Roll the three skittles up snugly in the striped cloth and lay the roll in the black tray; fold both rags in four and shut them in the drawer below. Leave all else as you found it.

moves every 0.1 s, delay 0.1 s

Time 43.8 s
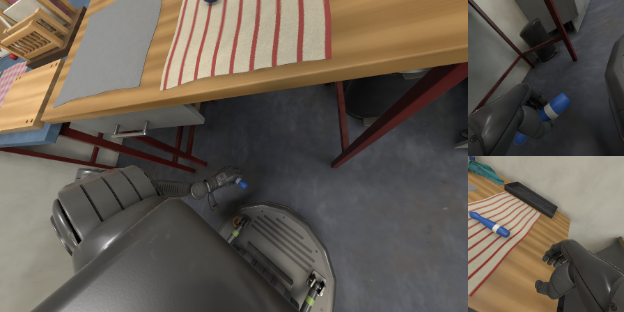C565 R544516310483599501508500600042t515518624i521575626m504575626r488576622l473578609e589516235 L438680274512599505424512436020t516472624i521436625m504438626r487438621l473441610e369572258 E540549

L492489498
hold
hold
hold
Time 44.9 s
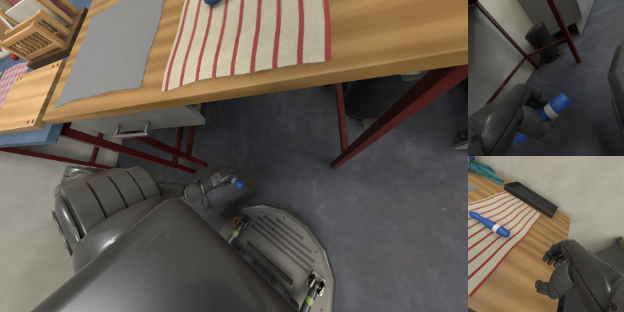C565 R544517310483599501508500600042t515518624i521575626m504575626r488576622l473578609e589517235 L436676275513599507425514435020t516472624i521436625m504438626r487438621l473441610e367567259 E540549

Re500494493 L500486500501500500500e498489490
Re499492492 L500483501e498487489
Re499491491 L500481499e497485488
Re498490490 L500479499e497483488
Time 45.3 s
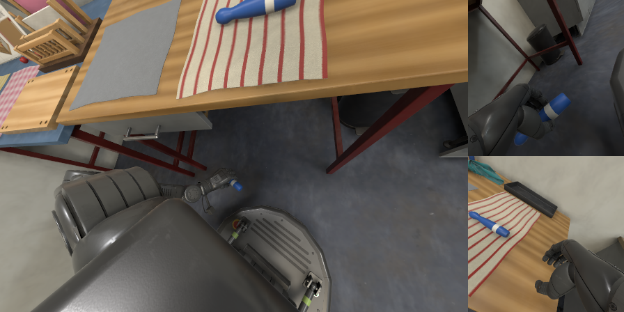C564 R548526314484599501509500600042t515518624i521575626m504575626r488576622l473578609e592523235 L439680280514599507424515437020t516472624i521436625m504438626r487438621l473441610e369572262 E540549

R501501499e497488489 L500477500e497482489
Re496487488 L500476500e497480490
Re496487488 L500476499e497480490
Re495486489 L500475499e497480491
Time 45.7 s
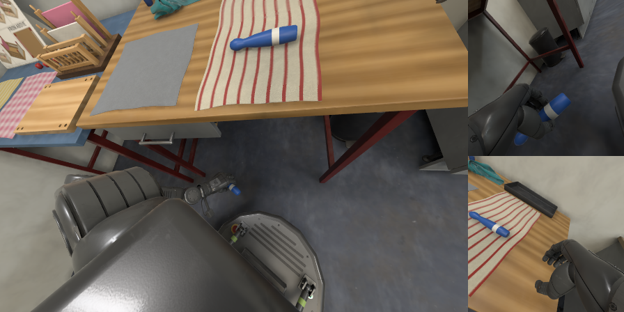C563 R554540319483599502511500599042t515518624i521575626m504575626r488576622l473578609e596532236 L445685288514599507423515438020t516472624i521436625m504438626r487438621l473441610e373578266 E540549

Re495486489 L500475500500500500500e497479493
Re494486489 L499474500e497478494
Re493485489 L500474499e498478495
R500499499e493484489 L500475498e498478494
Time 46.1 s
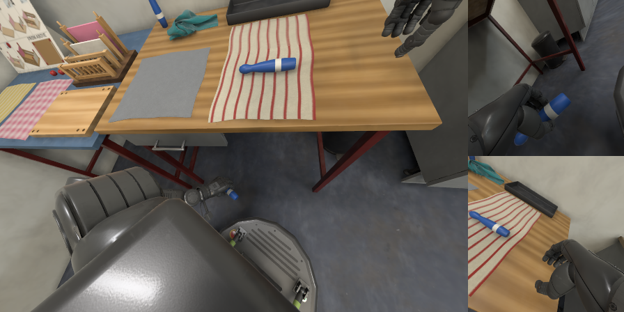C561 R561554325483599502513500599042t515518624i521575626m504575626r488576622l473578609e599540236 L451689295514599507422515439020t516472624i521436625m504438626r487438621l473441610e378584271 E540549

R500499498e493484490 L500477499e499479495
R500499499e492485491 L499478499e499480496
Re492485491 L499479499e499480497
R500499499e493486492 L499481498e500482497
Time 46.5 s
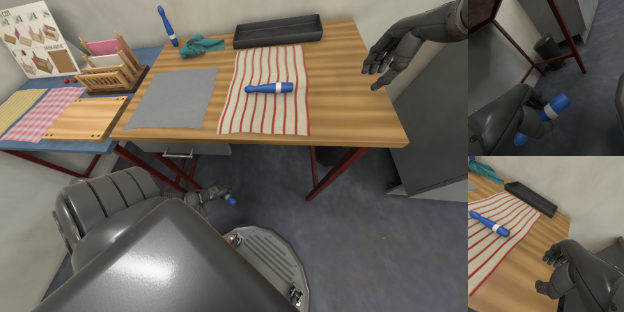C559 R567567331483599502514500599042t515518624i521575626m504575626r488576622l473578609e602548237 L457694302514599507422515440020t516472624i521436625m504438626r487438621l473441610e383589278 E540549

R500498498e494488493 L500483499t500487497i500507498m500505498e500484499
Re495490495 L500485499e500486501
Re496492496 L500487499499500500500e499487502
R500497499 L499489499e499490502
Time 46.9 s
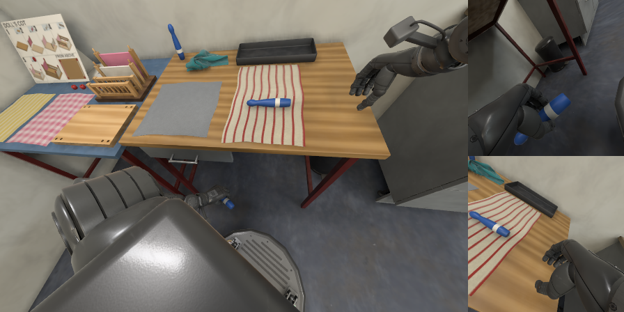C557 R571577335483599502514500599042t515518624i521575626m504575626r488576622l473578609e603553239 L461698307514599507421515440020t516472624i521435625m504438626r487438621l473441610e387593282 E540549

L499492499e500493503
L499496499500500501500
hold
hold
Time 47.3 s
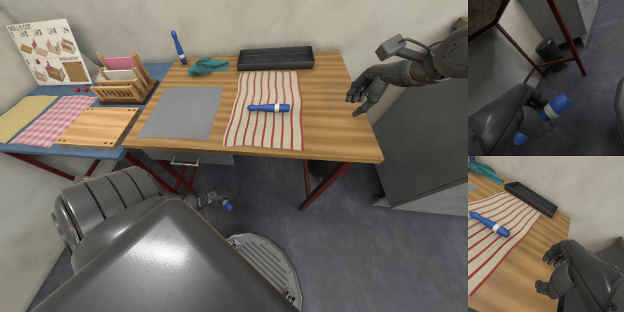C557 R573581336483599502515500599042t515518624i521575626m504575626r488576622l473578609e603554239 L462699308514599506421514440020t515472624i521436625m504438626r487438621l473441610e388593285 E540549

hold
hold
R501498498
R502498497 B500500502
R503498496500501500500 B500500503
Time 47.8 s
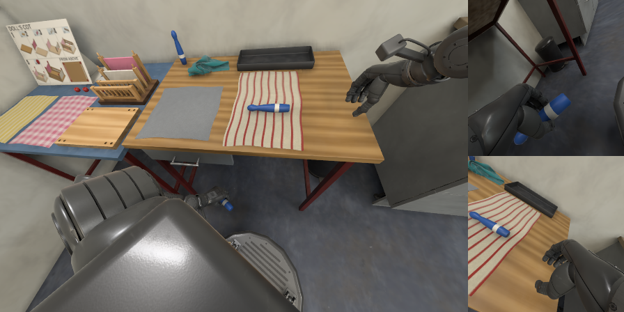C557 R573581336484599502515500599042t515518624i521575626m504575626r488576622l473578609e604554239 L462699308513599505421514440020t515472624i521436625m504438626r487438621l473441610e388593285 E540549

R504498495 B501500505
R506499494500502500500 B501500506
R508499493 B501500508
R509499491500502500500 B501500510
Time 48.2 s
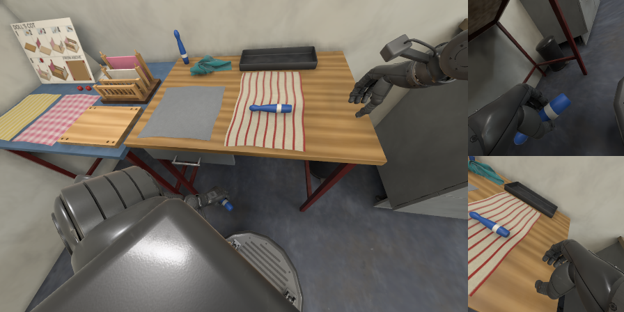C557 R575581335483599502516500599042t515518624i521575626m504575626r488576622l473578609e605554238 L462699308513599505421514440020t515472624i521436625m504438626r487438621l473441610e388593285 E540549

R509498490500502500500 B501501512
R510498489500503500500 B501501513
R512498488500503500500 B501501514
R513498486500503500500 B502500515
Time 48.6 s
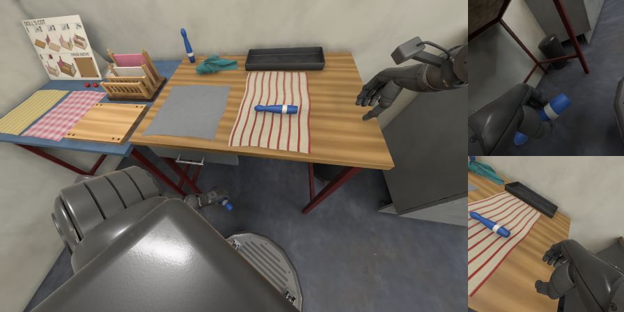C557 R578580331484599503519501598042t515518624i521575626m504575626r488576622l473578609e607555234 L462699308513599505421514440020t515472624i521436625m504438626r487438621l473441610e389593286 E540549

R515499484500504500500 B502500517
R515499484500504500500 B502500518
R515499483500504500500 B502501519
R515498482500504500500 B502501520
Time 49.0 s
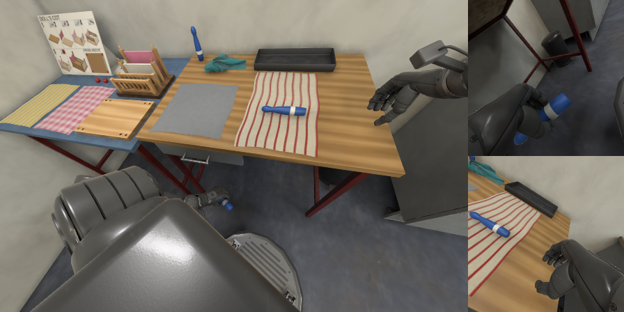C557 R584581326484599504524500597042t515518624i521575626m504575626r488576622l473578609e610555228 L462699308513599506421514440020t515472624i521436625m504438626r487438621l473441610e388593286 E540549

R516499481500505500500 B502501521
R517499480500505500500 B502500522
R518499478500505500500 B502500523
R517499477500505500500 B502501524
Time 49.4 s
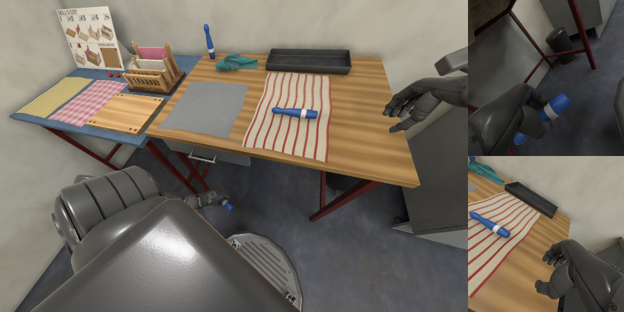C557 R590580319484599505530500595042t515518624i521575626m504575626r488576622l473578609e614555221 L462699308513599505421514440020t515472624i521436625m504438626r487438621l473441610e389593286 E540549

R517499477500505500500 B503501524
R516499477500505500500 B503501524
R518499476500505500500 B503501525
R518499475500505500500 B502501525
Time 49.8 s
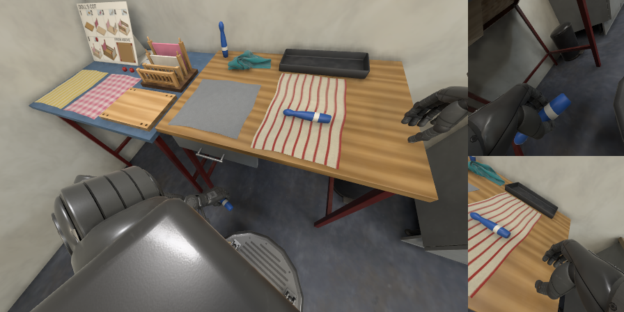C557 R596581310485599506537500593042t515518624i521575626m504575626r488576622l473578609e617556212 L462699308513599505421514440020t515472624i521436625m504438626r487438621l473441610e389593286 E540549

R516498475500505500500 B502500525
R515499475500505500500 B502500525
R515499474500505500500 B503501526
R515500474500506500500 B503501525
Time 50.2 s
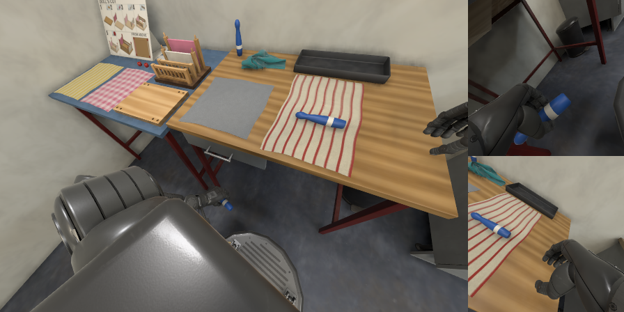C557 R602580301485599507543500590042t515518624i521575626m504575626r488576622l473578609e619556202 L462699308513599506421514440020t515472624i521436625m504438626r487438621l473441610e389593286 E540549

R514499475500506500500 B503501525
R514499475500505500500 B502501524
R513499475500505500500 B502501524
R512499475499505500500 B502500523
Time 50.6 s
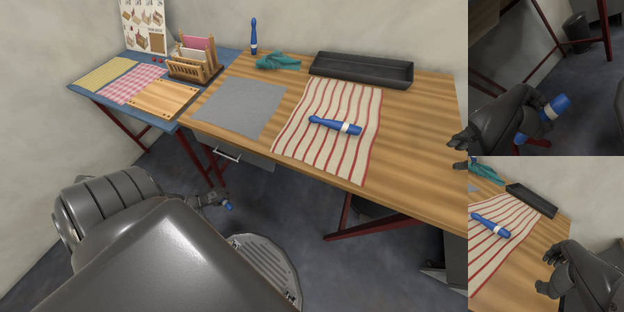C557 R608580292486599509550500587042t515518624i521575626m504575626r488576622l473578609e620556192 L462699308513599506421514440020t515472624i521436625m504438626r487438621l473441610e388593286 E540549

R512499475499505500500 B503500523
R511500476500505501500 B503501522
R511500477500505501500 B502501522
R509499479500504500500 L500499500 B502501521
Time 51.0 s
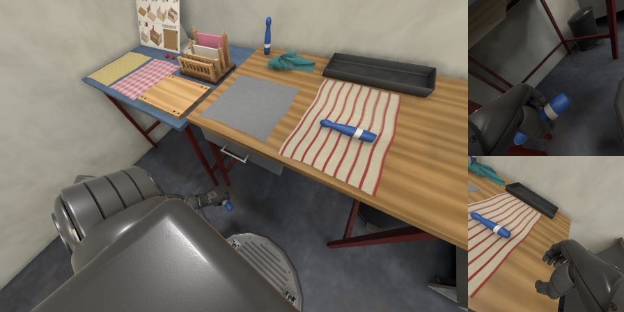C557 R612581282486599509556500583042t515518624i521575626m504575626r488576622l473578609e619555183 L462699308513599506421514440020t515472624i521436625m504438626r487438621l473441610e388593286 E540549

R508498479500504500500 B502500519
R507499480500504500500 B502500517
R507500482500503500500 B501500516
R506500483500503500500 B501501516
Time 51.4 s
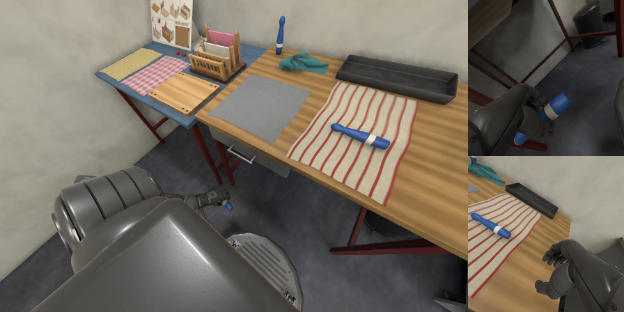C557 R615580275486599510560500580042t515518624i521575626m504575626r488576622l473578609e618555175 L462699308513599506421514440020t515472624i521436625m504438626r487438621l473441610e388593286 E540549

R505500484500503500500 B502501515
R505499486500503500500 B502501513
R505499488500502500500 B501500511
R504499490500502500500 B501500509
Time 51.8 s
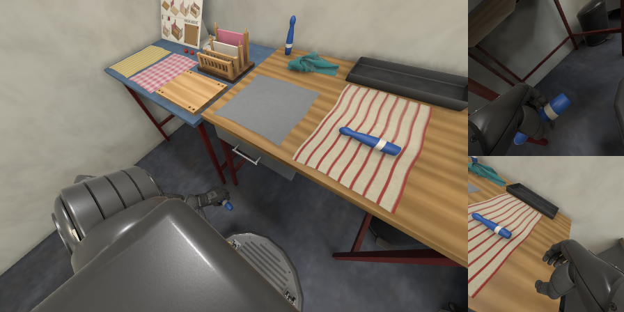C557 R617580269487599511563500578042t515518624i521575626m504575626r488576622l473578609e617554168 L462699308513599506421514440020t515472624i521436625m504438626r487438621l473441610e388593286 E540549

R502499491500502500500 B501500508
R502499493 B501500507
R502500495 B500500505
R501499496 Lt502487496 B500500503
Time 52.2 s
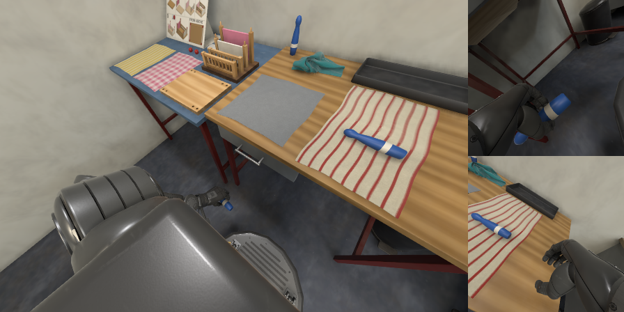C557 R618580266487599511565500576042t515518624i521575626m504575626r488576622l473578609e616554165 L462699308513599506421514440020t515472624i521436625m504438626r487438621l473441610e388593286 E540549

R501500497
R500499499500501500500
hold
hold
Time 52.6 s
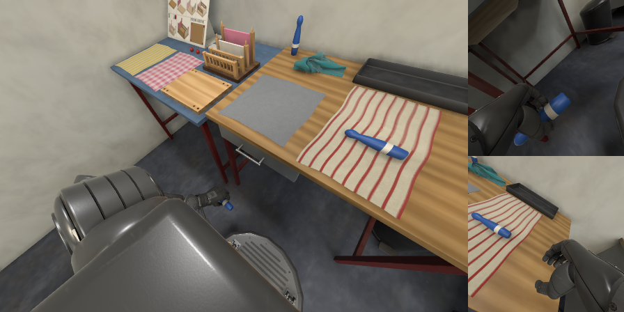C557 R619580265487599511565500576042t515518624i521575626m504575626r488576622l473578609e616553164 L462699309513599506421514440020t516472624i521435625m504438626r487438621l473441610e388593286 E540549

hold
L504497498499502499500
L509494495497505498500
L516491491494509497500
L519488488493512496500
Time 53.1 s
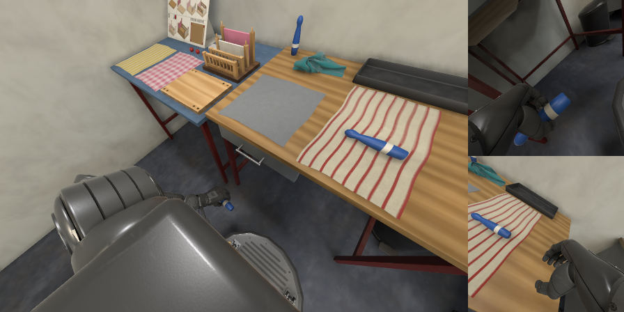C557 R619580265487599511565500576042t515518624i521575626m504575626r488576622l473578609e616553165 L463698308515599504420514442020t516472624i521435625m504438626r487438621l473441610e388593286 E540549

L520486486492514496500
L520484485491515496500
L518482485491516496500
L515482484492516497500t500487496m500506497
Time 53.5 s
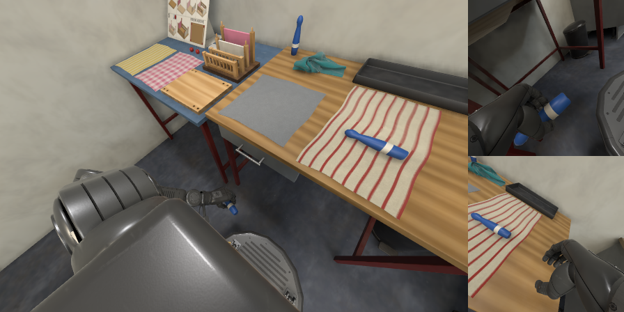C557 R619580265487599511565500576042t515518624i521575626m504575626r488576622l473578609e616553165 L471693302519598491411513456020t516472624i521435625m504438626r487438621l473441610e389592290 E540549

L511483485493515497500
L509485488494513498500
L506488491495510498500
L503492494497507499500
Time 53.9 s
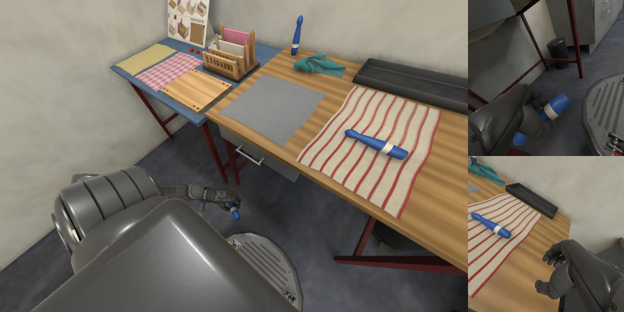C557 R619580265487599511565500576042t515518624i521575626m504575626r488576622l473578609e616553165 L476687296519595477405513473020t516472624i521435625m504439625r487438621l473441610e388592288 E540549

L501495497
hold
hold
hold
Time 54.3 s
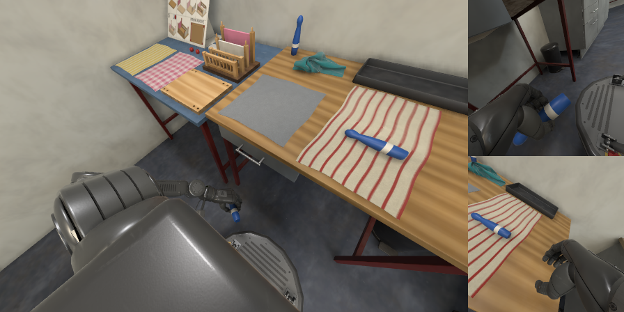C557 R619580265487599511565500576042t515518624i521575626m504575626r488576622l473578609e616553165 L476685294519595474403513479020t516472624i521435625m504439625r487438621l473441610e388592289 E540549

hold
L500500500
L500501500
hold
L500500501
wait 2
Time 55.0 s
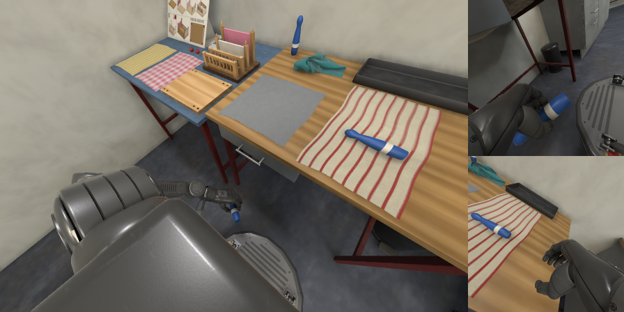C557 R619580265487599511565500576042t515518624i521575626m504575626r488576622l473578609e616553165 L477685294519595474403513478020t516472624i521435625m504439625r487438621l473441610e388592288 E540549

hold
Le499503492
Le499510479
Le500516467
Le503518461
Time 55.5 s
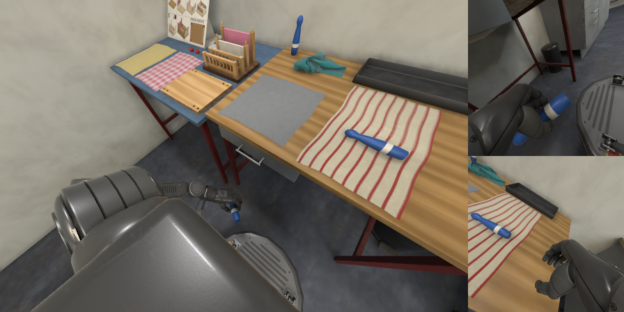C557 R618580265487599511565500576042t515518624i521575626m504575626r488576622l473578609e616553164 L477685294519595474403513479020t516472624i521435625m504439625r487438621l473441610e388594285 E540549

L500499500e506520458
Le510521456
Le515522456
Le519522457
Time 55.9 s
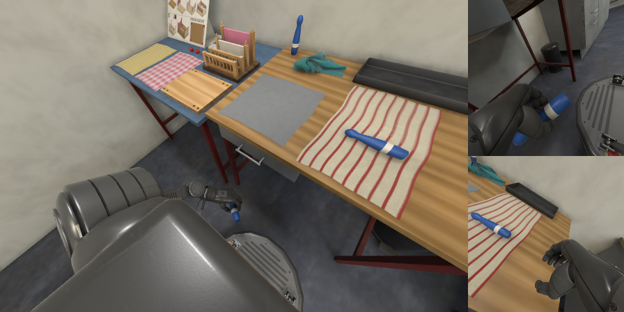C557 R618580265487599511565500576042t515518624i521575626m504575626r488576622l473578609e616553165 L476685294519595474403513478020t516472624i521435625m504439625r487438621l473441610e390601269 E540549

Le524522458
Le528522460
Le532522462
Le536521465
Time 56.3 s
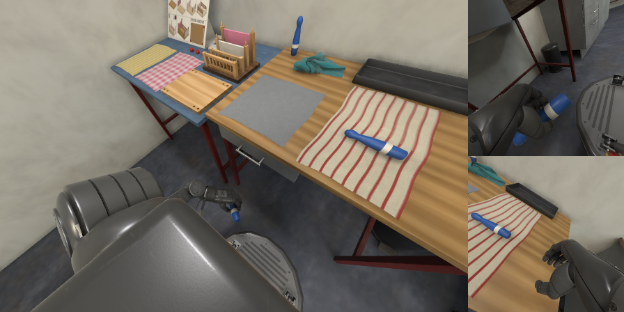C557 R619580265487599511565500576042t515518624i521575626m504575626r488576622l473578609e616553165 L476685295519595474403513478020t516472624i521435625m504439625r487438621l473441610e398610253 E540549

Le539520469
Le530513479
hold
hold
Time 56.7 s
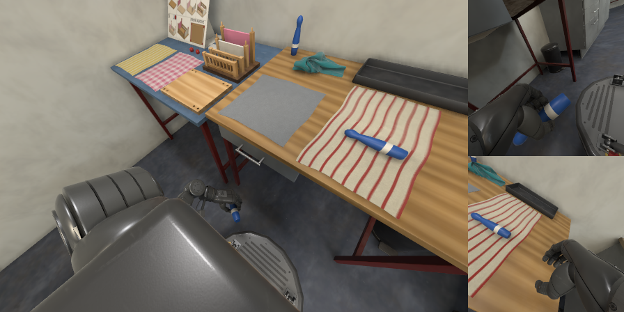C557 R618580265487599511565500576042t515518624i521575626m504575626r488576622l473578609e616554165 L476685294519595474403513478020t516472624i521435625m504439625r487438621l473441610e411617241 E540549

hold
L497496506501498498500e492497504
L493491513503496496500e485493506
L488484522505493494500e485492503
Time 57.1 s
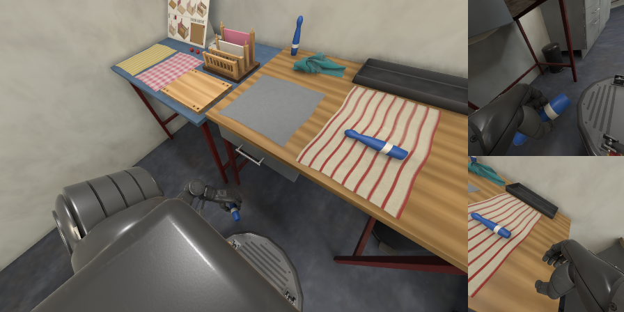C557 R618580265487599511565500576042t515518624i521575626m504575626r488576622l473578609e616553165 L476684296521595475404515477020t516472624i521435625m504439625r487438621l473441610e412617241 E540549

L486478528507490492500
L484472531508488490500t499487497m500505498
L483469532508487489500
L483467531509487490500
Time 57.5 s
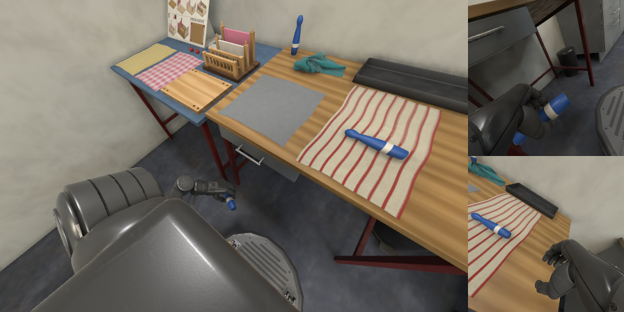C557 R618580265487599511565500576042t515518624i521575626m504575626r488576622l473578609e616553165 L471675307533593487410528467020t515472624i521436625m503439625r487438621l473441610e407614240 E540549

L484465529509487490500e492491492
L486463525509487489500e489488492
L486462523509487489500e486486493
L488461520508489489500e493491491
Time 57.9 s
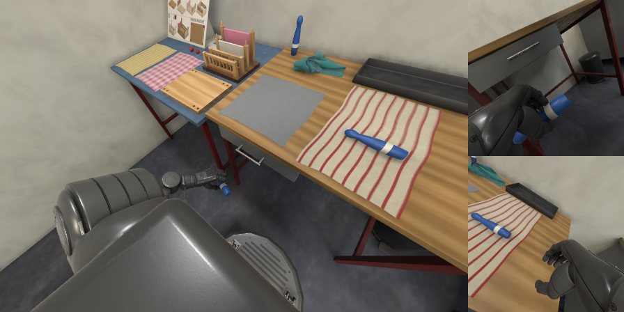C557 R619580265487599511565500576042t515518624i521575626m504575626r488576622l473578609e616553165 L466662318547588504422544456020t514472624i521436625m503438625r487438621l473441610e405611237 E540549

L488459518507492489500e498495491
L489456516506495489500e501498494
L489453514506497490500e499497498
L490450514505498490500t502487496e496497500
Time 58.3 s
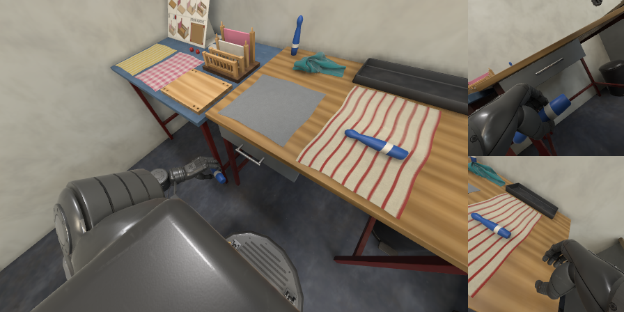C557 R619580265487599511565500576042t515518624i521575626m504575626r488576622l473578609e616553165 L461645325558580518434559454020t514472624i521436625m503438625r487438621l473441610e403608234 E540549

L491448513505498490500e495497502
L492447511505498490500
L493446509505499490500
L496447508504500490500
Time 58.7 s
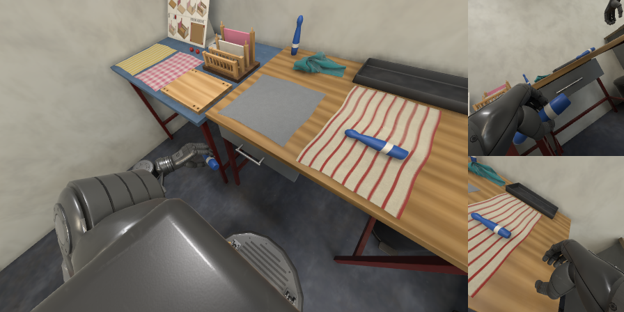C557 R618580265487599511565500576042t515518624i521575626m504575626r488576622l473578609e616553165 L458625330567570525443570457020t515472624i521436625m503438625r487438621l473441610e401607235 E540549

L499447508503500491500e499503508
L505445510501501494500e491498516
L510443512499503496500e480491526
L516444516498504497500e473486537
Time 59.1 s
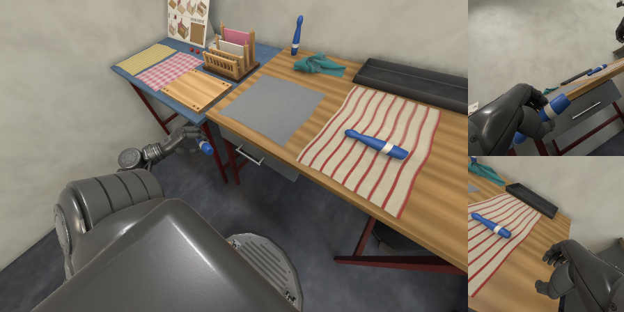C557 R619580265487599511565500576042t515518624i521575626m504575626r488576622l473578609e616554165 L459604333574562526450576459020t515472624i521436625m503438625r487438621l473441610e400607238 E540549

L520449519498504498500e473485544
L524461522498503498500e479486547
L527475523497503499500
L533488523496502501500
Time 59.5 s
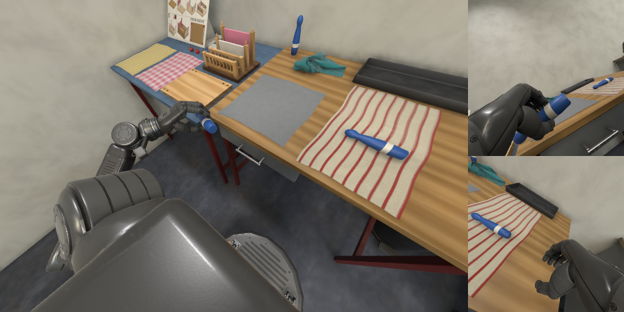C557 R619580265487599511565500576042t515518624i521575626m504575626r488576622l473578609e616553165 L467586340577561520450576459020t515472624i521436625m503438625r487438621l473441610e390601254 E540549

L540494522496501504500
L548497521497501505500
L554497521497501505500e488457568
L558498520497501505500e492442576
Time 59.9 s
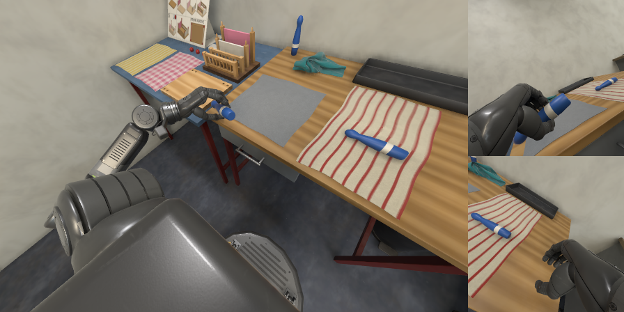C557 R619580265487599511565500576042t515518624i521575626m504575626r488576622l473578609e616553165 L483584348574566514445572457020t515472624i521436625m503438625r487438621l473441610e385593274 E540549

L558499516497500505500e500432577
L549499510497500504500e509442564
L539499505498501503500e515463547
L532499503498501503500e517481535
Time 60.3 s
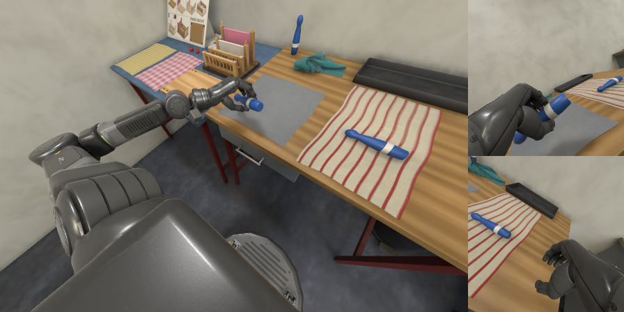C557 R618580265487599511565500576042t515518624i521575626m504575626r488576622l473578609e616553164 L503584353570571510440566454020t515472624i521436625m503438625r487438621l473441610e384570302 E540549

L528498502498500504500e520493529
L524498500498499504500e519503522
L523498499498498504500e519511518
L523499498498498504500e521517517
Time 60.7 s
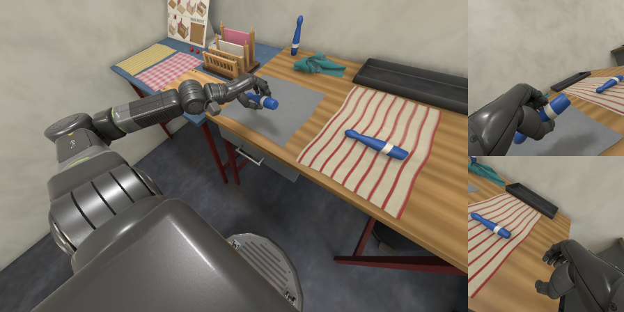C557 R619580265487599511565500576042t515518624i521575626m504575626r488576622l473578609e616553164 L513584354566574508437561453020t515472624i521436625m503438625r487438621l473441610e391566314 E540549

L527498497498499504500e528530517
L536498493498499506500e542544519
L545498489497499507500
L552498484497499509500
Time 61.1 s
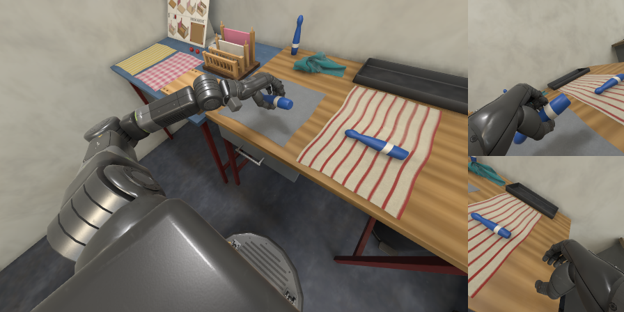C557 R619580265487599511565500576042t515518624i521575626m504575626r488576622l473578609e616554164 L525585352561579507434555450020t515472624i521436625m503438625r487438621l473441610e402576320 E540549

L554499481496499509500
L554498477497498509500
L552499474497498509500
L549499471497498509500
